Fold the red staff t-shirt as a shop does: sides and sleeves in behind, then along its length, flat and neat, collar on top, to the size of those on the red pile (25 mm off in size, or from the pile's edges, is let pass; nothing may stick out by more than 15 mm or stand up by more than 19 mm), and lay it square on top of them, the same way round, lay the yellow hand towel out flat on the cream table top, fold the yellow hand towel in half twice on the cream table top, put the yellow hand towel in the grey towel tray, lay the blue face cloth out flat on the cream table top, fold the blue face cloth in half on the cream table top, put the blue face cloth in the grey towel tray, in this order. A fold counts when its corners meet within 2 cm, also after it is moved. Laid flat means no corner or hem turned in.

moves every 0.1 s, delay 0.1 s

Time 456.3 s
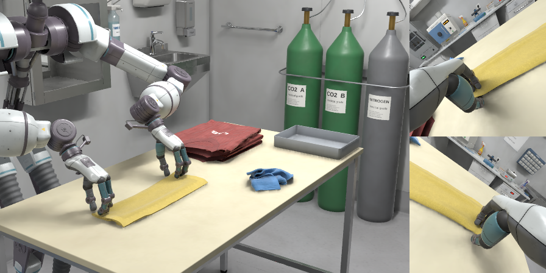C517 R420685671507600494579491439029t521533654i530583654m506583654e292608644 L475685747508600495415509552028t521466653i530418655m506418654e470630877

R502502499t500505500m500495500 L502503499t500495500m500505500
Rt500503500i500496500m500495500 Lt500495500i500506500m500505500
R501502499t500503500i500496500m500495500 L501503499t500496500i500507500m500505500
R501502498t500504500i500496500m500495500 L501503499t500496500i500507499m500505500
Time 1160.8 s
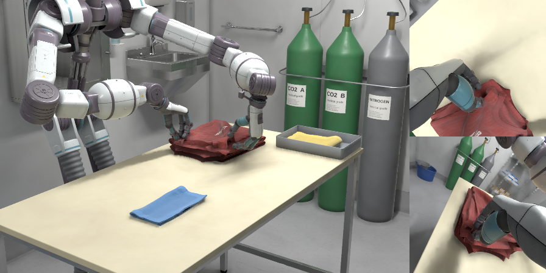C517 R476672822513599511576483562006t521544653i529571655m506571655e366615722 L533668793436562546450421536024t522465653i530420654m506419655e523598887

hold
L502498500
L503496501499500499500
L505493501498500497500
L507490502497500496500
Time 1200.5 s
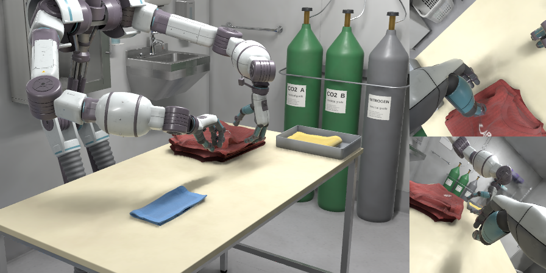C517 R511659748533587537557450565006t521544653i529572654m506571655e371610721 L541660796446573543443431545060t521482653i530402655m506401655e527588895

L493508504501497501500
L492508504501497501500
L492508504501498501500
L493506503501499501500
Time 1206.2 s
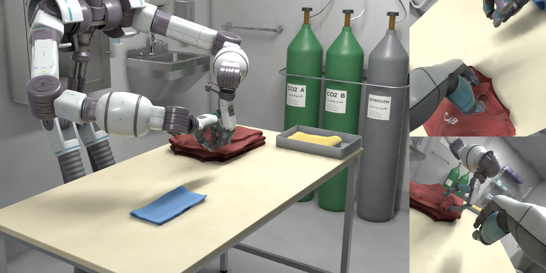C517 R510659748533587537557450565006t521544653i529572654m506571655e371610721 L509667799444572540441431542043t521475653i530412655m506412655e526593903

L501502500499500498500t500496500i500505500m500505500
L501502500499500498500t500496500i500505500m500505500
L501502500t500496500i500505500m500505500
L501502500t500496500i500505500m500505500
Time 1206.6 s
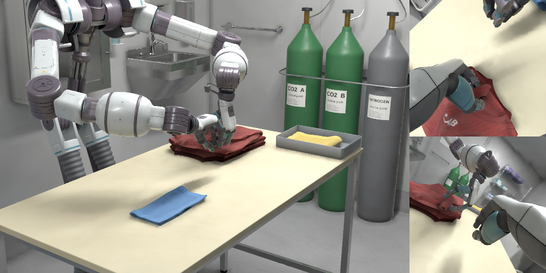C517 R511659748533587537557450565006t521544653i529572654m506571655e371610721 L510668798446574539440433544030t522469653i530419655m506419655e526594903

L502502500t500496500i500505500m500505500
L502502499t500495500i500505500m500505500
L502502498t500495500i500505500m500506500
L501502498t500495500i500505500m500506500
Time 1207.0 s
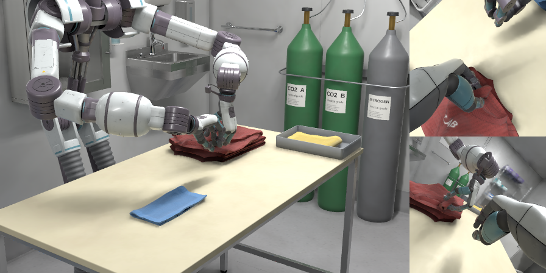C517 R511659748533587537557450565006t521544653i529572654m506571655e371610721 L510668798446574539440433543020t522465653i530424655m506424655e526594903

L501502499t500495500i500506500m500506500
L501502499t500495500i500506500m500506500
L502502499t500495500i500506500m500506500
L502502499t499495500i500506500m500506500
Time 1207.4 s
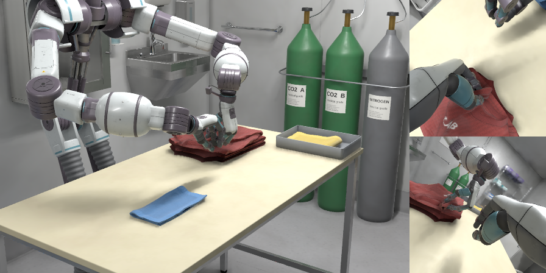C517 R511659748533587537557450565006t521544653i529572654m506571655e371610721 L511669798446574539440433543005t522458653i530432655m506433655e526595902

L502502499t499495500i500506500m500506500
L502502498t500494500i500506499m500505499
L501502498t500496499m500502499
L501502499t501489497i500508497m500505498
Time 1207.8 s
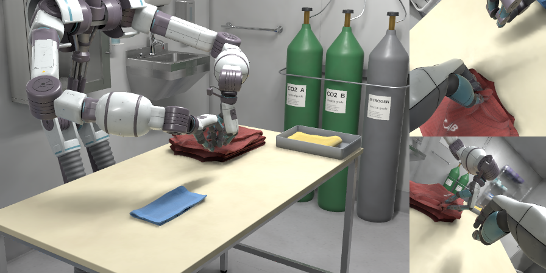C517 R511659748533587537557450565006t521544653i529572654m506571655e371610721 L512670797446574539440433543001t521458655i530435656m506437656e526595902

Lt501482495i499512496m501507497
Lt502477493i499515494m501509496
hold
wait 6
R498500503 L500499499
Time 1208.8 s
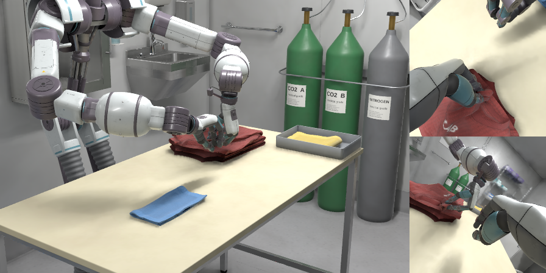C517 R511659748533587537557450565006t521544653i529572654m506571655e371610721 L512671797446574539440433543000t522457654i531436655m506437656e526595902

R496499506
R493497511499501501500 L501497500
R490495517 L502496500500500501500
R488494523499501501500 L502495500
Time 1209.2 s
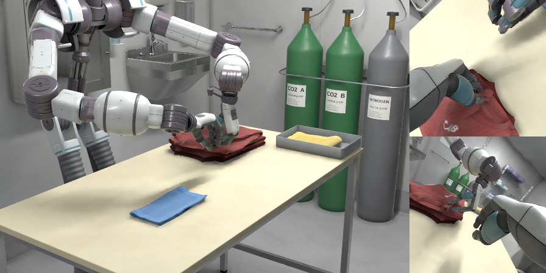C517 R508658752532587536559451565006t521544653i529572654m506571655e369610721 L512670797446574539440433543000t522457654i531436655m506437656e526595902

R486495526499500502500e486492494 L502495500
R485493529498500502500e486489493 L503494499
R484493531498501502500e485489493 L503494499501499501500
R482494534498501502500e486489494 L503494499
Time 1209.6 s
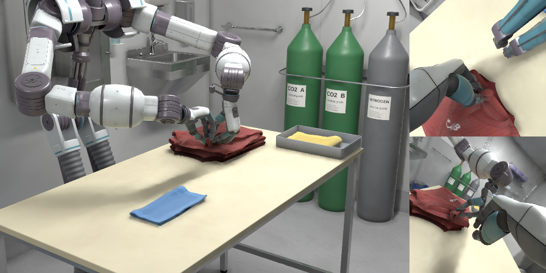C517 R502655763531589533560455566006t521544653i529572654m506571655e363607718 L513667796445574539440432543000t522457654i531436655m506437656e526594902

R482494534498500502500e489489494 L503495499
R484493534498500502500e492488495 L503494499
R484496534498501503500e494489495 L503496500501500501500
R486496532498501502500e497489495 L504496499
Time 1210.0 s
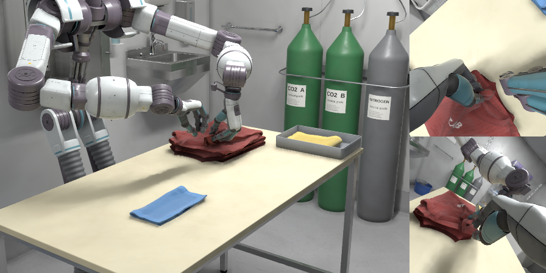C517 R494653778528591530563459566006t521544653i529572654m506571655e358601716 L515665796444573539441431542000t522457654i531436655m506437656e526593901

R487498530498501502500 L503498498
R488499528498501503500 L503498498501500501500
R489499529498501503500 L504497498
R490500531497502503500 L505498498501500501500
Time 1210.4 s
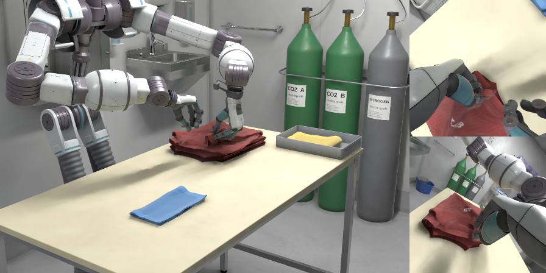C517 R488652791525593526565464567006t521544653i529572654m506571655e357597714 L516664795443571540442430541000t522457654i531436655m506437656e527593900

R491500532497502504500 L505498498
R492500533497502504500 L506499497501500501500
R491502534496503504500 L506499497501500502500
R491502533496503504500 L506499497
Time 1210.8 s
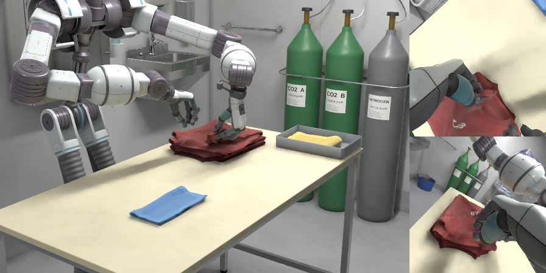C517 R484653805520596520569471566006t521544653i529572654m506571655e362595713 L518663795441570541443428540000t522457654i531436655m506437656e526592898

R492502532496503504500 L506499497501500501500
R493502531497503505500e519510507 L505499497501500501500
R494503528497503504500 L504499497501500501500
R495503524497502503500 L504499498
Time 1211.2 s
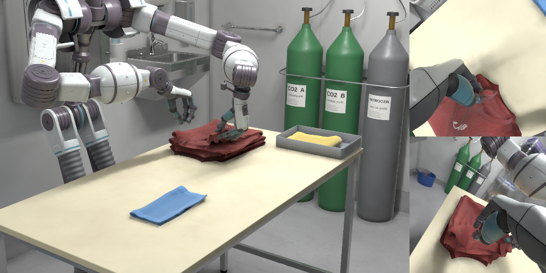C517 R480654818515598514574480564006t521544653i529572654m506571655e369599716 L521662793440568542445427539000t522457655i531436655m506437656e526592895

R495504521497502503500 L503501498501501501500
R497503516497502503500 L503500498
R498503512 L502499498500500500500
R498504507499500501500
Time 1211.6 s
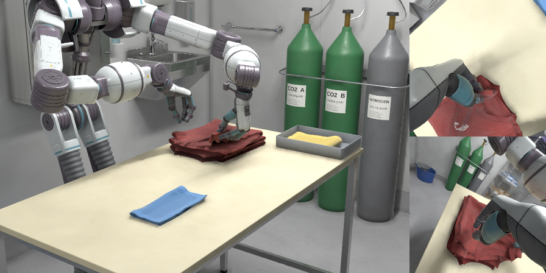C517 R479656827511599509577486562006t521544653i529572654m506571655e377605720 L522662793439567543446426539000t522457655i531437655m506437656e526592893

R498506505499500501500
R499508504499500501500
R500510503
R500511503500500501500
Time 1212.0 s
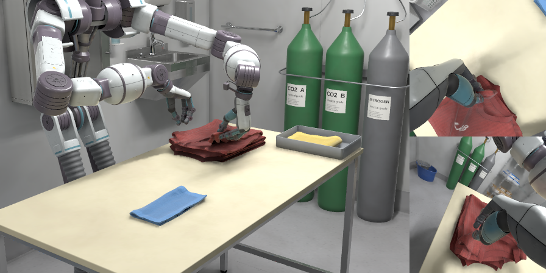C517 R478658828510599508577488563006t521544653i529572654m506571655e378607721 L522662792439567543446426539000t522457655i531437655m506437656e526592893

R500511503
R500510502499500501500
R500510502
R500509502
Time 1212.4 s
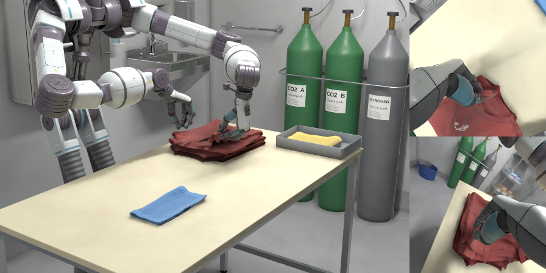C517 R478663829508599507577489563006t521544653i529572654m506571655e378609722 L522662792439567543446426539000t522457655i531437655m506437656e526592893

R500508501
R500506501
R499504501
R500502500
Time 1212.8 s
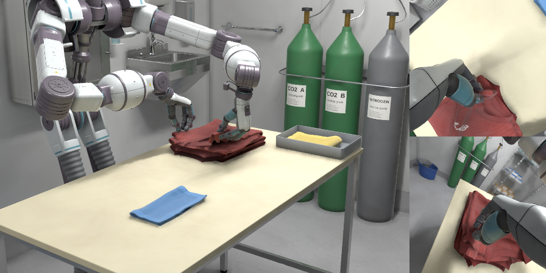C517 R478666830508599507577489563006t521544653i529572654m506571655e378611723 L522662792439567543446426539000t522457655i531437655m506437656e526592893

hold
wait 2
R499501500
R498502500499500500500
R498503500
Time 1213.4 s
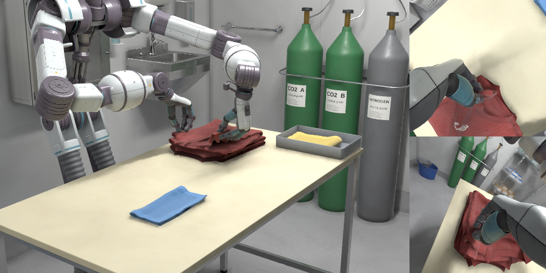C517 R478667830508599507577489563006t521544653i529572654m506571655e378611724 L522662792439567543446426539000t522457655i531437655m506437656e526592893

Re502497499
R500502500
R501502499
R500503500
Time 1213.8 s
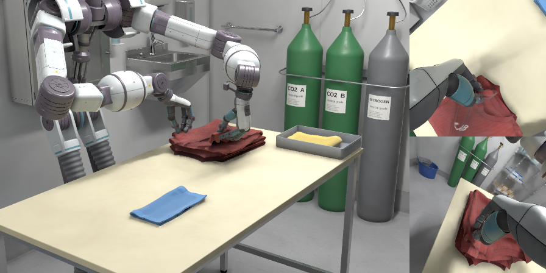C517 R477668830508599506577490563006t521544653i529572654m506571655e379611723 L522662792439567543446426539000t522457655i531437655m506437656e526592893

R500502500
R500503500
R500503500
R500503500
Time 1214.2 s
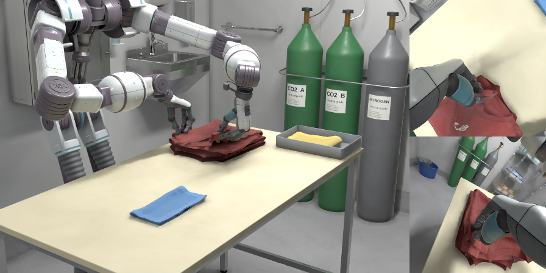C517 R477669830508599506577490563006t521544653i529572654m506571655e378611724 L522662792439567543446426539000t522457655i531437655m506437656e526592893

R500503500
R500503500
R500503500
R500503500
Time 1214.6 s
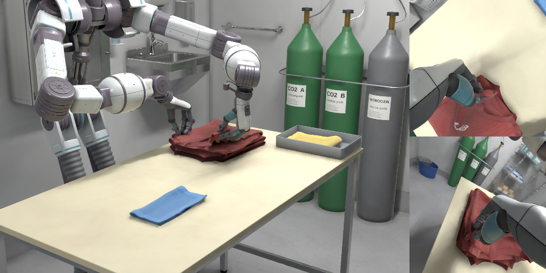C517 R477670830508599506577490563006t521544653i529572654m506571655e378612724 L522662792439567543446426539000t522457655i531437655m506437656e526592893

R500503500
R500503500
R500503500
R500503500
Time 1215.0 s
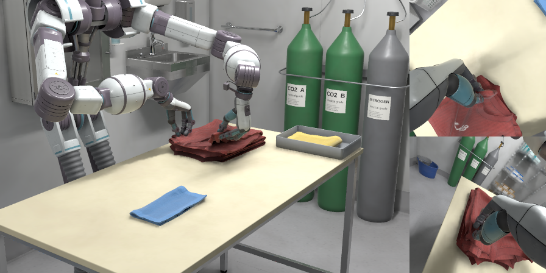C517 R477671830508599506577490563006t521544653i529572654m506571655e378613724 L522662792439567543446426539000t522457655i531437655m506437656e526592893

R500503500t500501500
R500504500
hold
R500503500
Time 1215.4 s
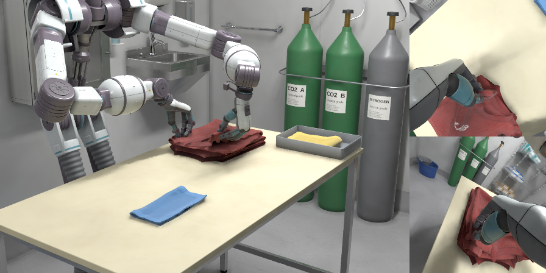C517 R477673830508599506577490563006t521545653i529572654m506571655e378613724 L522662793439567543446426539000t522457655i531437655m506437656e526592893

R500499500
R500499500
Rm500501499
hold
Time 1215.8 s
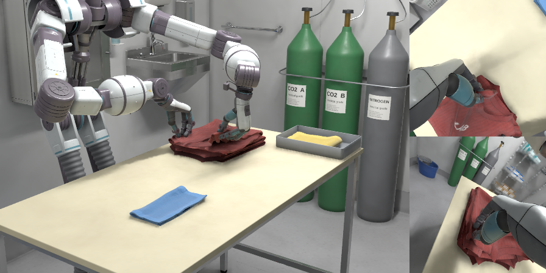C517 R477672830508599506577490563006t521545653i529572654m506571655e378613724 L522662793439567543446426539000t522457655i531437655m506437656e526592893

hold
Rt500499500
hold
Rm500500501
R500500500t500502500 L499501500
Rt501506499i500498500m500499500 L498501501
R499500500t501509498i500495499m500498499 L497502502
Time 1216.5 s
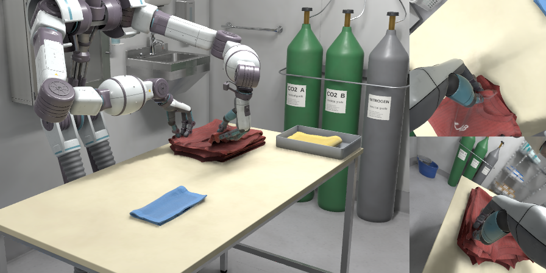C517 R477673830508599506577490563006t521545653i529571654m506572655e378613724 L522662793439567543446426539000t522457655i531437655m506437656e526592893

Rt500506498i500496499 L497502502
R498500500t500502500i500499500 L496502502
R497500500t500499500 L496502502
R497500501t500498500i500501500m500501500 L495503503
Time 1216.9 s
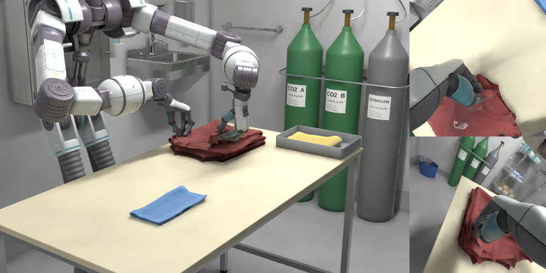C517 R477672830508599506577490563000t522551652i529569654m506570654e377613724 L520663793439567543446426539000t522457655i531436655m506437656e526592894

R497500501t500498501 L495503503
R497500500t500498501 L495502502
R496500500m500500501 L496502502
R496501501t500499500 L496503503
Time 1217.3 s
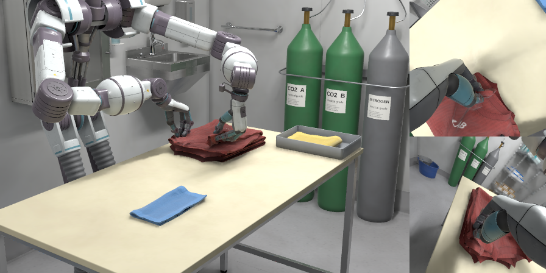C517 R475672830508599506577490563001t521549653i529570654m506571654e376613724 L518664794440567543446426539000t522457655i531436655m506437656e526593895

R496501501 L496503503
R497500500 L496502502
R497500500t500499501 L497502502
R497500500 L498501501
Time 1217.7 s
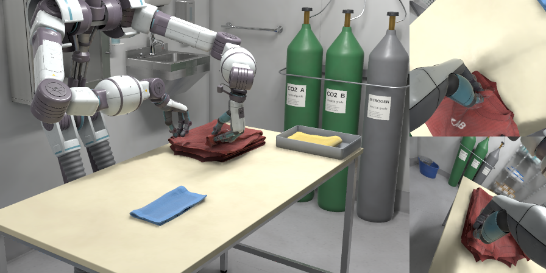C517 R474672830508599506577490563002t521548653i529570654m506571655e375614724 L516665795440567543446426539000t522457655i531436655m506437656e526594896

R497500500t500499500
R497500500
hold
R498500500
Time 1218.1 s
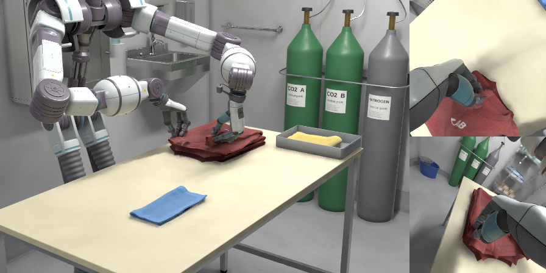C517 R473672830508599506577490563002t521548653i529570654m506571655e374614724 L516665796439567543446426539000t522457655i531436655m506437656e526594897

R499500500
hold
hold
R500498500
R500495500
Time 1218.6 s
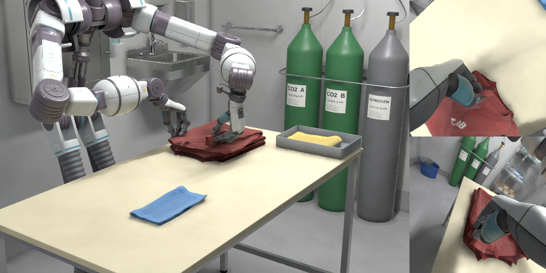C517 R472672830508599506577490563003t521547653i529570654m506571655e374614724 L516665796439567543446426539000t522457655i531436655m506437656e526594897

R501492500
R501491499
R501490499
R501491499
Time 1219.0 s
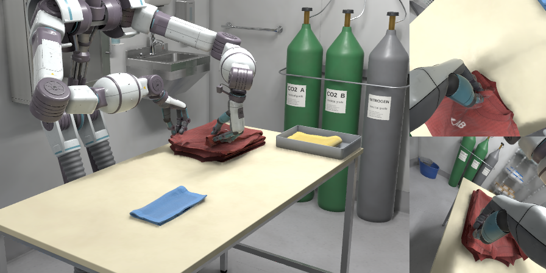C517 R473669830508599506577490563003t521547653i529570654m506571655e374613723 L516665796439567543446426539000t522457655i531436655m506437656e526594897

R505492500t500497501i500501501
R510494499500499501500
R517495498t500498500
R522495497
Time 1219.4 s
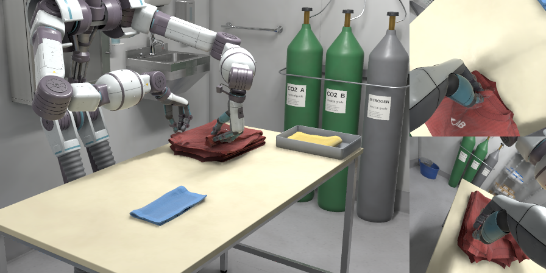C517 R476666830507600506577490563005t521545654i529571655m506571655e377611723 L516665796439567543446426539000t522457655i531436655m506437656e526594897

R524496498
R525496497499500500500e521492503
R522497498
R518498498
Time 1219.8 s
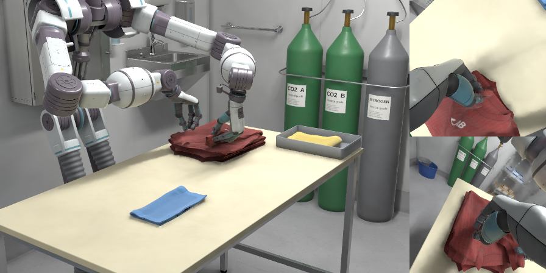C517 R486664829507600506577491564006t521545653i529571655m506571655e385608724 L516665796439567543446426539000t522457655i531436655m506437656e526594897

R513502500500500501500
R510504500
R509507500
R507509500499500500500
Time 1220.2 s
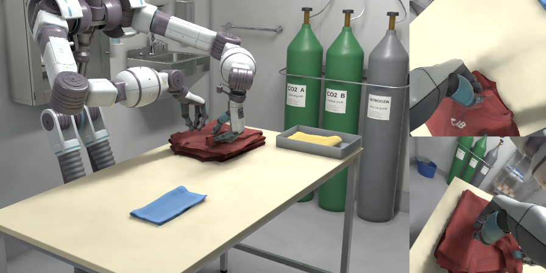C517 R492665828506600505577492564006t521545653i529571655m506571655e390607725 L516665796439567543446426539000t522457655i531436655m506437656e525594897

R506510500
R505509500
R504507500500500501500
R503505500
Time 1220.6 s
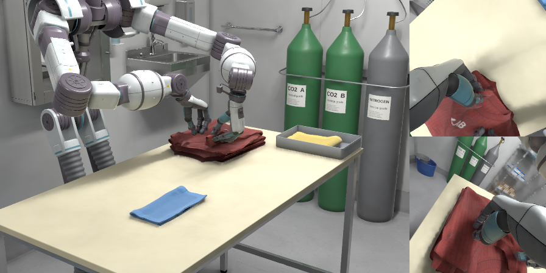C517 R494669828505600505577493564006t521545653i529571655m506571655e392609727 L516666796439567543446426539000t522457655i531436655m506437656e525594897

hold
R500501500
hold
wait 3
R500500499500501499500
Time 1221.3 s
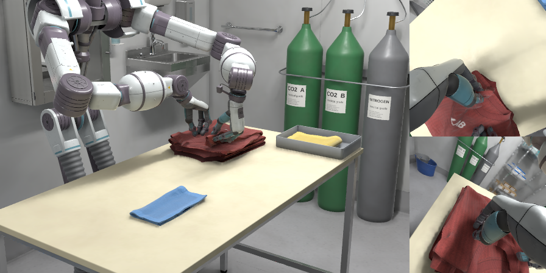C517 R495670828505600505577493564006t521545653i529571655m506571655e393609728 L516665796439567543446426539000t522457655i531436655m506437656e525594897

R500501499
R500502500
R500503500
R500503500
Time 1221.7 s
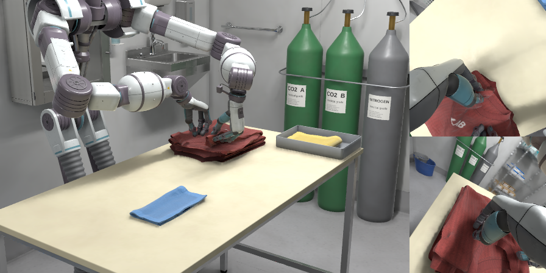C517 R495671828506600505577493563006t521545653i529571655m506571655e392610728 L516665796439567543446426539000t522457655i531436655m506437656e525594897

R500503500
R500503500
R500504500
R500503500
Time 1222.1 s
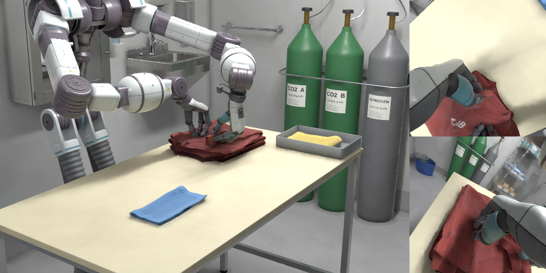C517 R495672828506600505577493563006t521545653i529571655m506571655e392611728 L516665796439567543446426539000t522457655i531436655m506437656e525594897

R500503500
R500504500
R500504500
R500503500
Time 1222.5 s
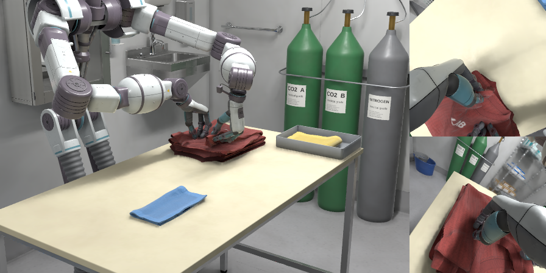C517 R495673828506600504577493563005t521545653i529571655m506571655e392611728 L516665796439567543446426539000t522457655i531436655m506437656e525594897

R500500500i501500500
R500499500m500501500
hold
Rt501499501
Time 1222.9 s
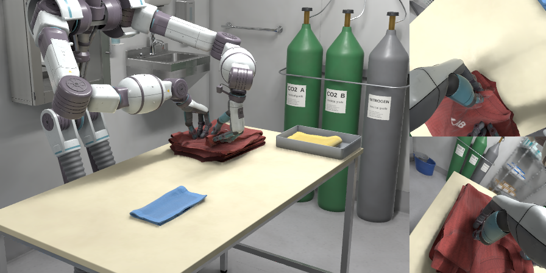C517 R495673828506600505577493563006t521545653i530571655m506571654e392612728 L516666796439567543446426539000t522457655i531436655m506437656e525594897

Ri500501499
hold
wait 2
R499500501i500500501 L499501501
R498500502
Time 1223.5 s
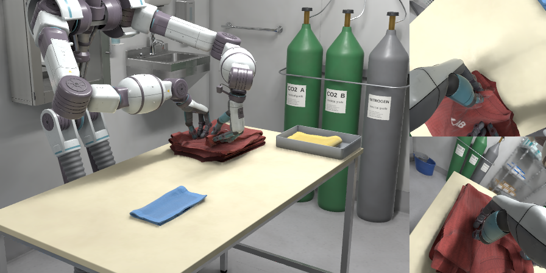C517 R495673828506600504577493563006t522545654i530572654m506571654e392612728 L516665796439567543446426539000t522457655i531436655m506437656e525594897

R497501502 L499502501
R497500502 L499501501
R497500502t500500499 L498502501
R497500503i499499500 L498502501
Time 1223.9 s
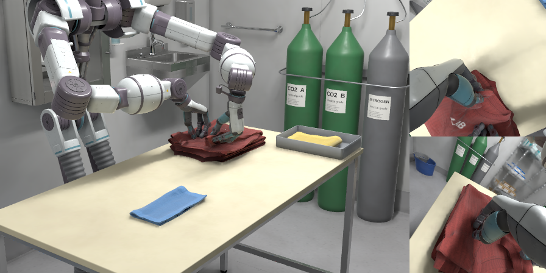C517 R494673829506600505577493563006t522545654i530572655m506572655e391612728 L515666796439567543446426539000t522457655i531436655m506437656e525594897

R496500503 L498502501
R496500503 L498501501
R496500502 L498502501
R496500502 L498502502
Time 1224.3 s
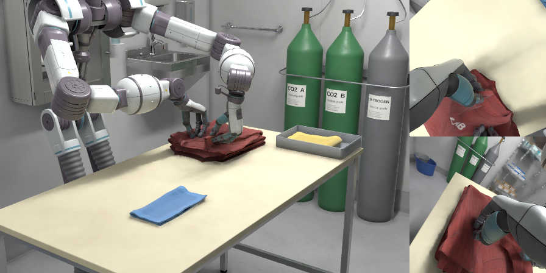C517 R492673830506600504577493563006t521545653i529571655m506572655e391613728 L515667797439567543446426539000t522457655i531436655m506437656e525595898

R497500502t500499501i501500500 L498502501
R497500503i501500499 L499501501
R496500503 L499502501
R496500503 L499501501
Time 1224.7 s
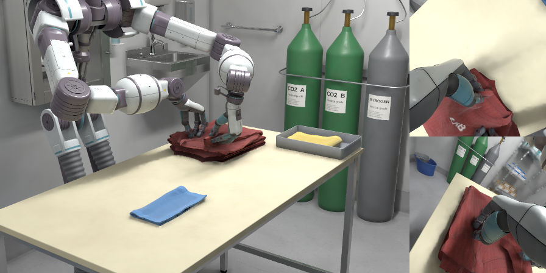C517 R491673831506600505577493563006t521545653i530571654m506572655e390613728 L514668797439567543446426539000t522457655i531436655m506437656e525595898

R497500502i500501500
R497500502 L499500500
hold
R498501502i500500501
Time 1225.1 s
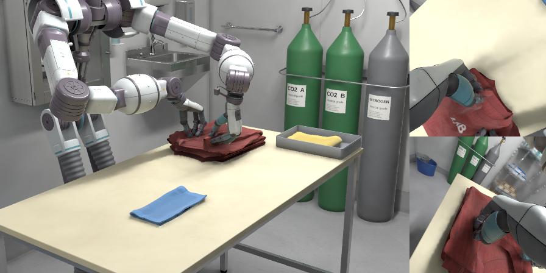C517 R489673832506600504577493563006t521545653i530571654m506572655e389614729 L514668797439567543446426539000t522457655i531436655m506437656e525596898

Rt501499500
R499500501
hold
hold
Rt501500500
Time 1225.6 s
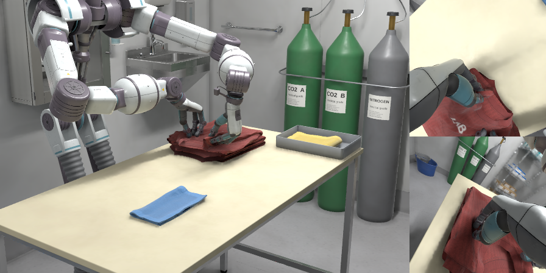C517 R489673832506600505577493563006t521545653i529571654m506572655e389614729 L514668797439567543446426539000t522457655i531436655m506437656e525596898

hold
hold
Ri499500499
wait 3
Ri501500501
hold
hold
Rt502500501 L501501500
L502501499
Ri500500499 L502501498
Rt501500500 L503501498
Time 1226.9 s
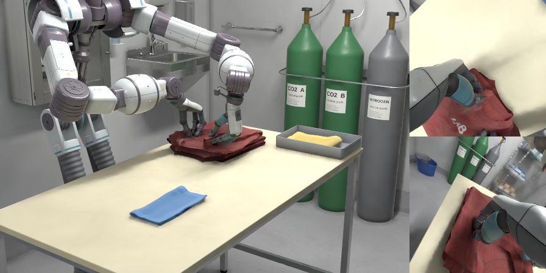C517 R489673832506600504577493563006t522545654i530571655m506572655e389614729 L514668797439567543446426539000t522457655i531436655m506437656e525596898

L504501498
L504502497501500501500
L505502497
L505502497
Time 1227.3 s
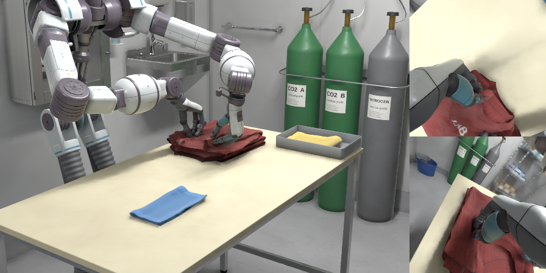C517 R489673832506600504577493563006t522545654i530571654m506572655e389614729 L515669796439566543446425539000t522457655i531436655m506437656e525596896

Rt500499500i500500501 L505501497
Rt500499499 L504502497
L504502497500500501500
L504502496
